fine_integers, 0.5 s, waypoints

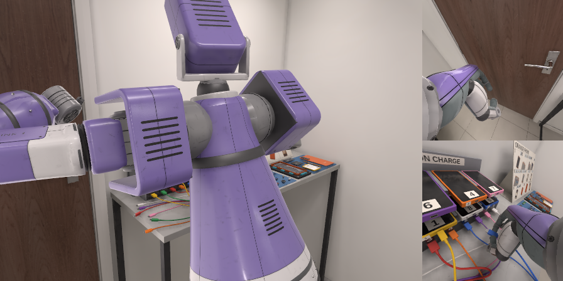R 477 -322 919, 21 12 -97, 42 -91 -2, 1, tips 17 36 106, 19 58 108, 7 45 63, -10 42 56. L 420 262 1132, 24 -25 -94, -71 -71 0, 12, tips 18 -28 106, 18 -66 108, 6 -44 74, -10 -40 66. Base. Camera -469 435 1428, 74 -62 -27, -64 -77 1
47727,-32200,91915,-29797,-6498,-3513,62,1742,3582,10551,1913,5754,10772,667,4535,6272,-994,4225,5641,41968,26157,113223,27379,-11369,4860,1206,1769,-2769,10603,1751,-6592,10808,644,-4359,7394,-1014,-3992,6569,0,0,0

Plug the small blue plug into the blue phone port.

51706,-41286,90696,-30869,-1196,-3724,0,1892,4408,10175,2043,4874,10322,669,4544,6273,-989,4146,5695,41967,26154,113234,27380,-11371,4859,1252,1782,-2733,10668,1752,-6610,10744,641,-4384,7405,-1012,-3992,6579,-1,0,0
